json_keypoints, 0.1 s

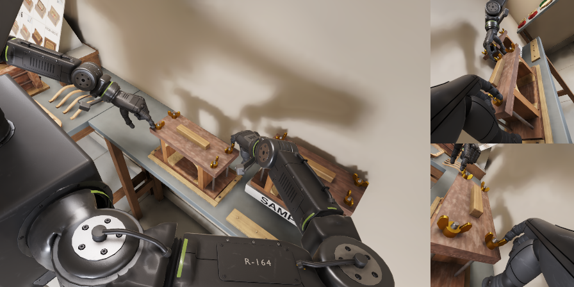R 505 -91 152, 10 24 -96, 41 87 27, 39, tips 13 5 105, 14 77 105, 5 36 62, -8 34 55, -18 33 50. L 381 196 152, 13 -22 -97, -50 83 -26, 39, tips 12 -6 104, 14 -77 105, 6 -36 62, -8 -33 56, -18 -33 50. Base. Camera 66 -385 761, 51 44 -74, 68 -73 3
{"right": {"points": [492.6, -119.9, 267.2, 493.2, -116.2, 143.7, 517.2, -64.8, 159.3], "thumb": [12.9, 5.2, 104.6], "index": [13.6, 77.1, 104.8], "middle": [5.4, 36.4, 62.4], "ring": [-8.4, 34.0, 55.3], "little": [-17.8, 33.3, 49.8]}, "left": {"points": [364.9, 221.8, 267.8, 366.4, 219.9, 144.3, 395.7, 171.5, 159.3], "thumb": [12.2, -5.6, 104.4], "index": [13.7, -77.0, 104.8], "middle": [5.6, -36.4, 61.9], "ring": [-7.9, -33.4, 55.6], "little": [-17.6, -33.0, 50.3]}, "base": [0.0, 0.0, 0.000]}

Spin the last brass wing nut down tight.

{"right": {"points": [483.1, -139.3, 266.7, 483.9, -135.5, 143.2, 507.9, -84.5, 158.8], "thumb": [12.2, 5.3, 103.8], "index": [12.2, 76.3, 104.6], "middle": [5.4, 36.4, 61.8], "ring": [-8.5, 33.4, 55.0], "little": [-17.2, 33.3, 49.0]}, "left": {"points": [383.5, 234.1, 267.2, 385.5, 231.1, 144.0, 413.6, 184.8, 158.3], "thumb": [12.1, -5.7, 104.4], "index": [13.2, -71.3, 105.3], "middle": [5.5, -36.5, 61.1], "ring": [-8.0, -33.3, 55.6], "little": [-17.4, -33.0, 50.3]}, "base": [0.0, 0.1, 0.000]}
